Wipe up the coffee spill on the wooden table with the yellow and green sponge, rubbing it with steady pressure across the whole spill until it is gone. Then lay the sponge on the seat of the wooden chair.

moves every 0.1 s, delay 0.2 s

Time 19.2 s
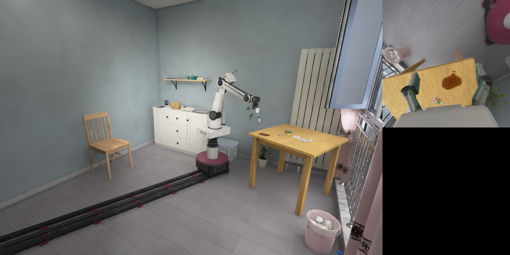C516 R686643793501599487459512590126e601540884

R571516517505510484500
R571515517505510484500
R571515517505511484500
R570515517505511484500
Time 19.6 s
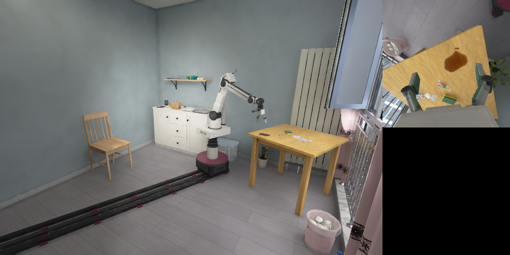C516 R710648798517598491473514595126e610543880

R570515517505511484500
R571515517504511484500
R571515517504511483500
R571515516504511483500
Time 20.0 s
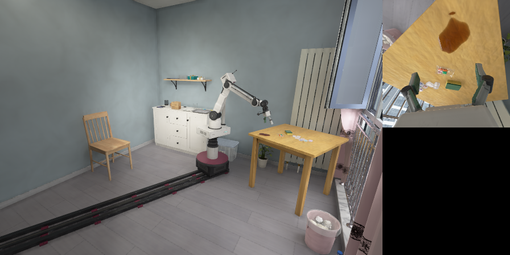C516 R733653803533594493487512598126e620547876

R570514516505511483500
R570514516505511484500
R570514516505511484500
R567514516504510485500
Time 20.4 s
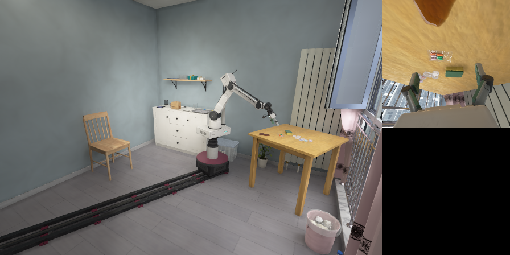C516 R757658809548587492502508600126e631553873

R557512513504509487500
R544509510503507489500
R529506506502505492500
R518503504
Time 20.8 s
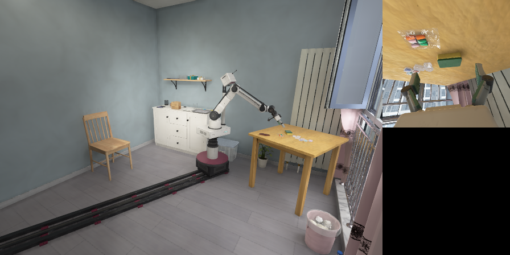C516 R778662813560579490514502599126e641559872

R510502502
R505501501
R502500500500500499500
R501500500
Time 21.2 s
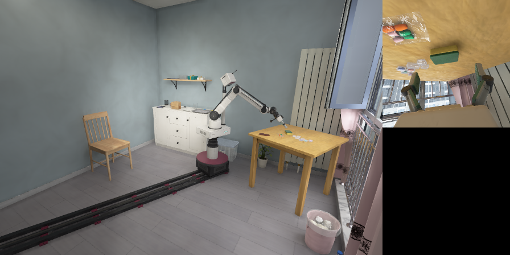C516 R784663815564576489517500598126e644561872

hold
hold
R507510499
R514520497500500500496
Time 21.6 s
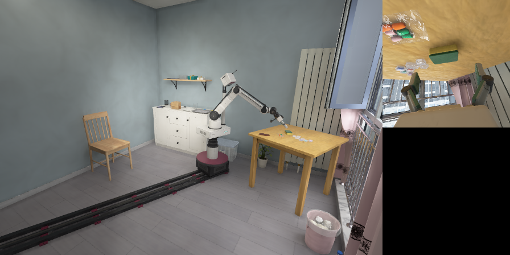C516 R784663815565576489517500598126e644561872

R522531495
R524536494500500500495
R523534495
R520530496
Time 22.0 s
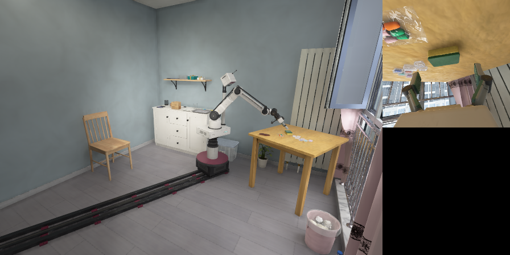C516 R789670813565575489517500598121e650567869

R514521497
R509513498
R505506499
hold
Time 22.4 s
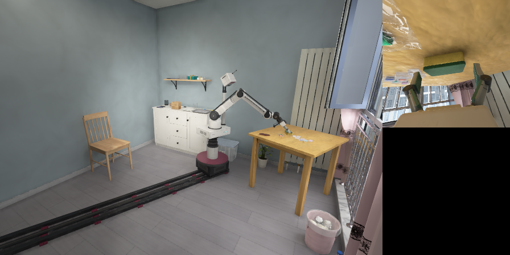C516 R795680812565576489517500598120e656574867

R501501500
R500500500500500500460
R500500500500500500460
R500500500500500500460
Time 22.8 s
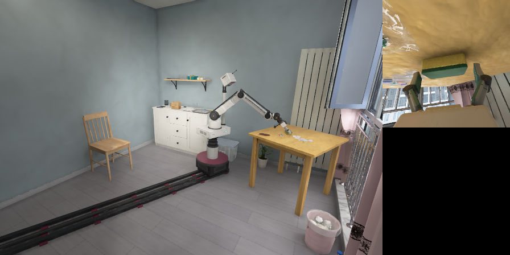C516 R796680812565575489517500598120e657575867

hold
hold
R500500500500500500460
R500500500500500500469
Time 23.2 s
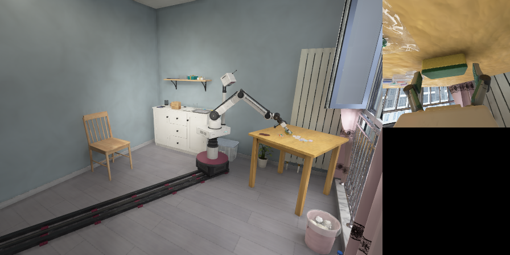C516 R796681812565575489517500598107e657575867

hold
hold
hold
hold
